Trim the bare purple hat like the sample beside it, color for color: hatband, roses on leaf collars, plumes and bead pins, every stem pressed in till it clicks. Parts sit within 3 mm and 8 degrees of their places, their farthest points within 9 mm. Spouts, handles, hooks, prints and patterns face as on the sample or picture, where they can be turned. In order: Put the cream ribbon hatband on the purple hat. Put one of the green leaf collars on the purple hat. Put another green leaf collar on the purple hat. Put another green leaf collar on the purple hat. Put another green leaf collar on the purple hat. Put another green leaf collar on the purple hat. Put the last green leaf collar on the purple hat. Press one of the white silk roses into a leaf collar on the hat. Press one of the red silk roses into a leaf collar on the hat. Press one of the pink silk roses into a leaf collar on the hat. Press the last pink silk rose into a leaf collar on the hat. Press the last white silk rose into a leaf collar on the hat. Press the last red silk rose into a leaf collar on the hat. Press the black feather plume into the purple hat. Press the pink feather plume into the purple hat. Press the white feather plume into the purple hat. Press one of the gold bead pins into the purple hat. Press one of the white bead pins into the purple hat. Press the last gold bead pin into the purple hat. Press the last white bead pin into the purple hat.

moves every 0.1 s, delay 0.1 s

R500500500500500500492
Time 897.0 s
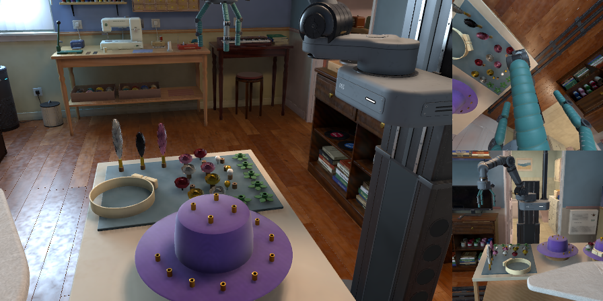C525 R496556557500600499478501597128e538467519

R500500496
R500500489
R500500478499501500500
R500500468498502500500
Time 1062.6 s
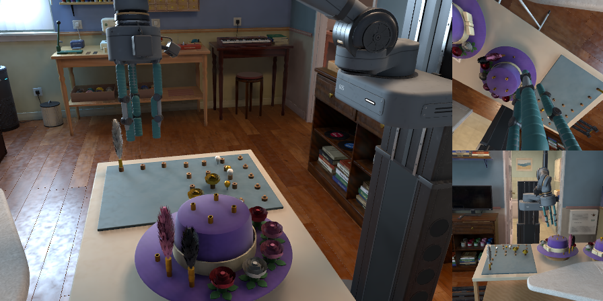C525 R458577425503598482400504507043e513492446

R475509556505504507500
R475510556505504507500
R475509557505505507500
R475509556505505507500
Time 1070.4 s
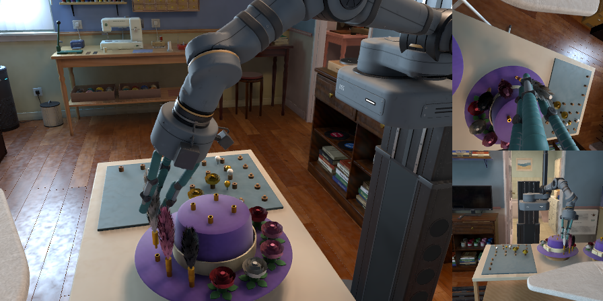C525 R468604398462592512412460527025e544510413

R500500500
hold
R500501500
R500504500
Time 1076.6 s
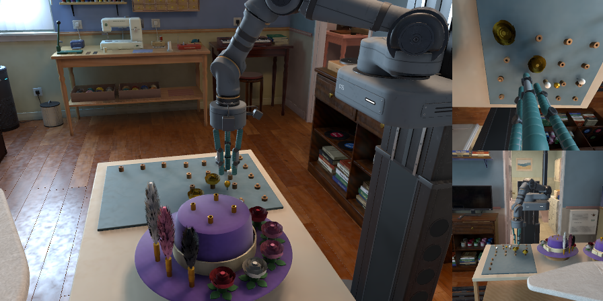C525 R503633492501600499413501549028e535513476

hold
hold
R500504500
R500509500500501500500
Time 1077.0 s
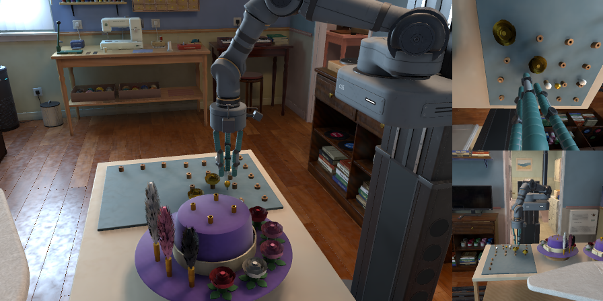C525 R503633492500600500413501549028e535513475

R499516500
R499520500
R500518500
R500512500
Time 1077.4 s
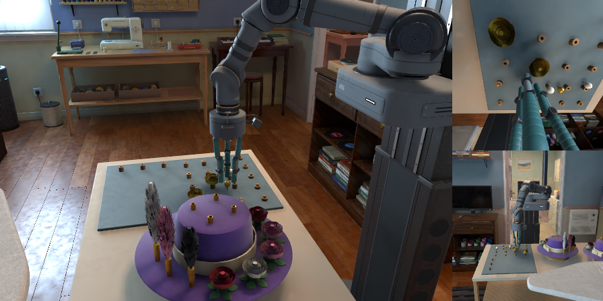C525 R502640492501600499413501549028e533518476

R500506500
R500503500
hold
hold
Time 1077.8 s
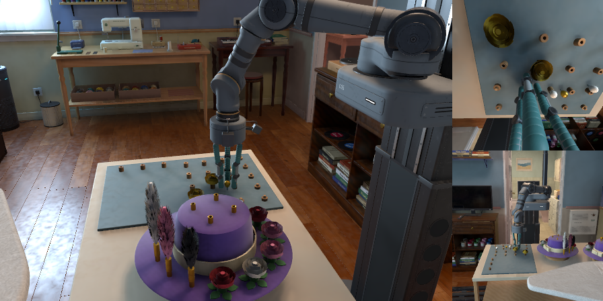C525 R502643492500600500413501549028e532521476

hold
R500500500500500500484
hold
hold
hold
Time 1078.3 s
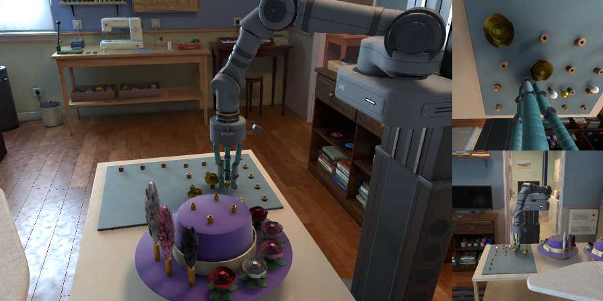C525 R502643492500600500413501549020e532521476

hold
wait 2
R500500500500500500490
hold
hold
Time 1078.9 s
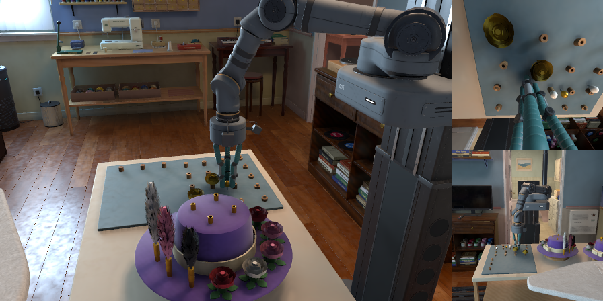C525 R502643492500600500413501549017e532521476

hold
hold
R500495499
R500490497
R499484487
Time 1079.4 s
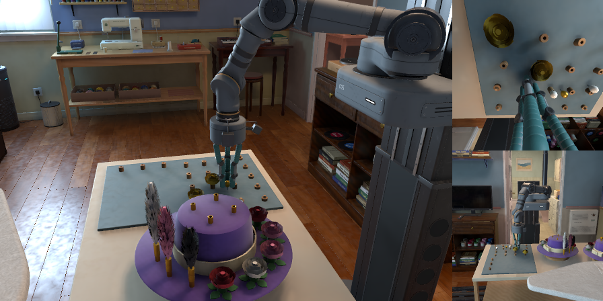C525 R502643492500600500413501549017e532520476

R498480475
R497475463e508481473
R497472456
R496470452
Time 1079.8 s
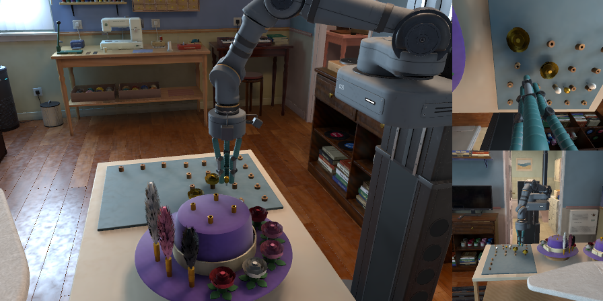C525 R501634482500600500413500549017e535513469

R496471451
R496471451
R496471451
R496470452
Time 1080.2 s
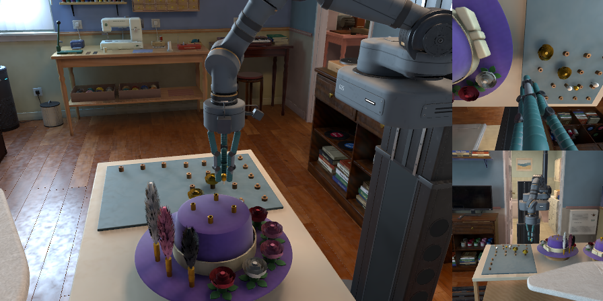C525 R500621461500600500413500549017e539503454

R496471451e511486471
R496471451e510489473
R496472453e508490474
R496476459e505493478
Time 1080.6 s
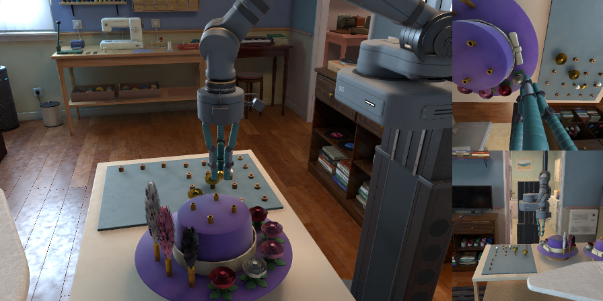C525 R498608439501600500413501549017e544496441

R497483466
R497487471
R498493476
R498501486
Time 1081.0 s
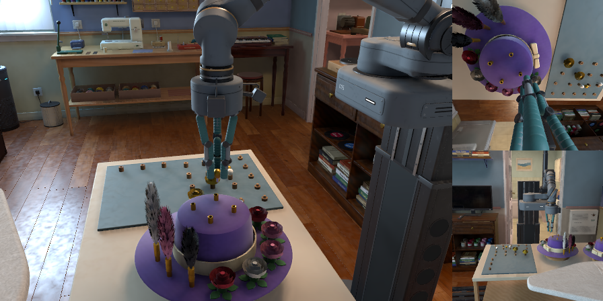C525 R497599424501600500413500549017e546493432

R499508496
R499507500
hold
hold
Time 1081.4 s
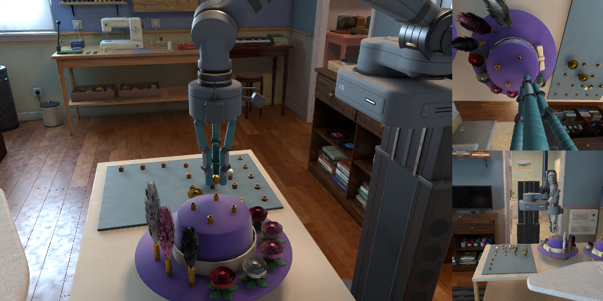C525 R496601420501600500413501549017e545495430

R501504501
R500508501
R500510501499499500500
R500509500
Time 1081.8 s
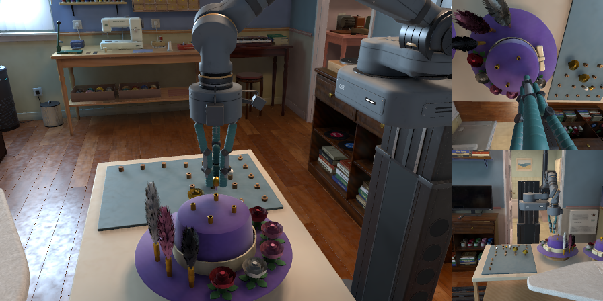C525 R497602420501600500413501549017e545496430

R500508500500500500500
R500507500
hold
R500503501
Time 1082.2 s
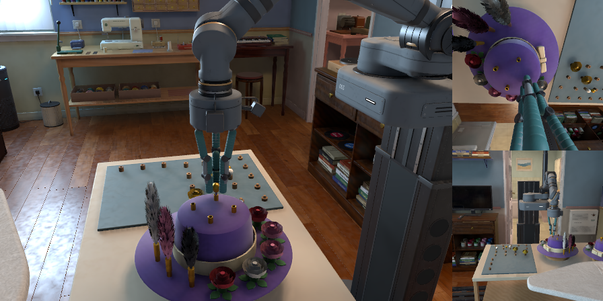C525 R496606420501600499413501549017e543497430

hold
hold
R500506501
R500511501
R500514501
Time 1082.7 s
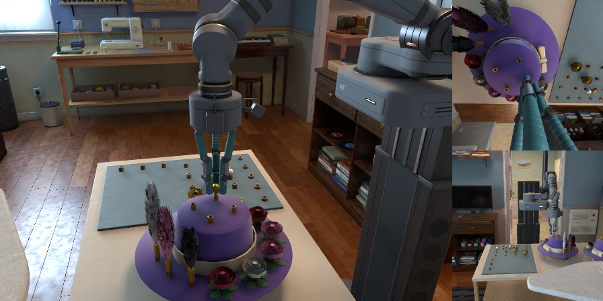C525 R496606420501600499413501549017e543498430

R500514501
R500514501
hold
hold
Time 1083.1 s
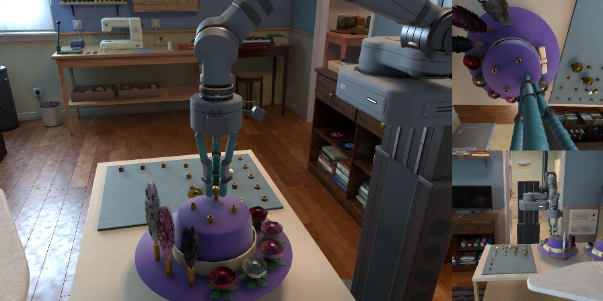C525 R496607420500600499413500549017e543499430

R500507501
R500502501500500499511
R500500501
hold
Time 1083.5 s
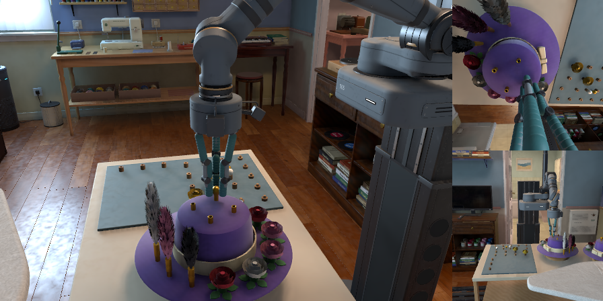C525 R496607420500600499413501549019e543498430

hold
hold
hold
R500495500
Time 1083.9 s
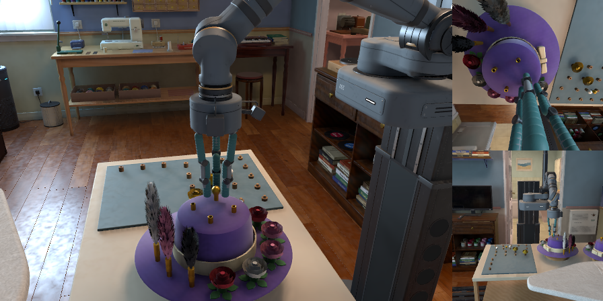C525 R497607420501600499413501549028e543498431

R501489502
R501483510500502500500
R502481522500505500500
R503490538500509499500
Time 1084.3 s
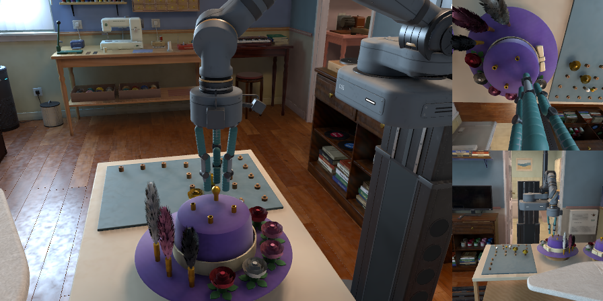C525 R497603422500600499413501550028e544495432

R505503550500512499500
R504513556501513500500e501505530
R504517555501513500500
R506519555500513500500
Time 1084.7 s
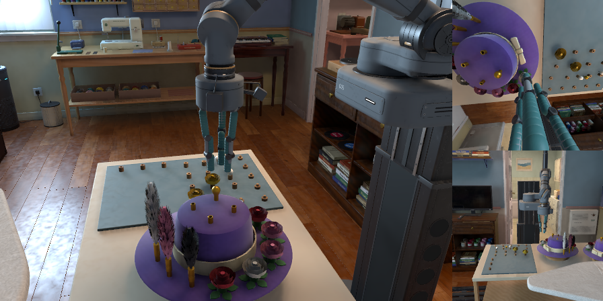C525 R498603442500600499423501563028e545493443

R505520555500513500500
R504520555501513500500
R504520555501513500500
R506520555501513500500
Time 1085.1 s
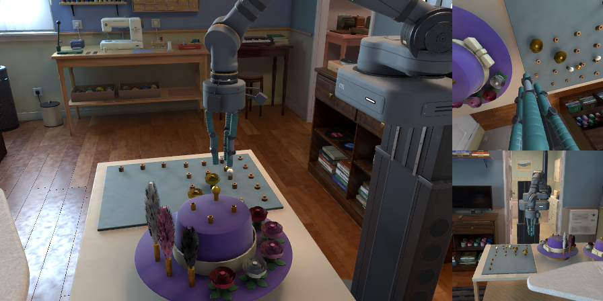C525 R500611466500600499437501577028e542496457

R505520555501512500500e495516533
R504520553500512500500e494519534
R504519551500512500500e495519533
R504517544501510500500
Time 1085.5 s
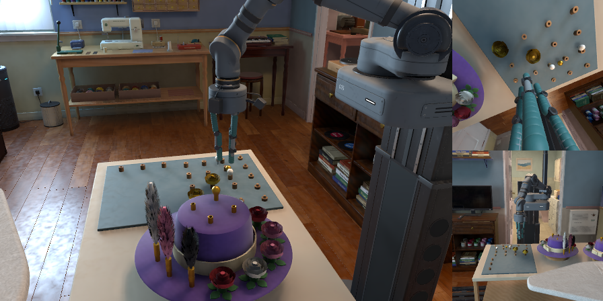C525 R502620490501600499453502588028e539503473

R504515536501508500500
R503514529501507500500
R502515524501506500500
R500515514
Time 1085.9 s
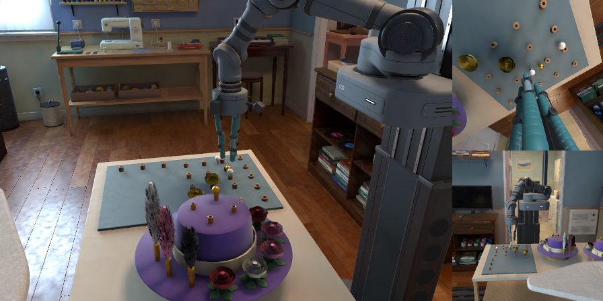C525 R504627507501600499465502594028e537510484

R500512504
R500506499
hold
hold
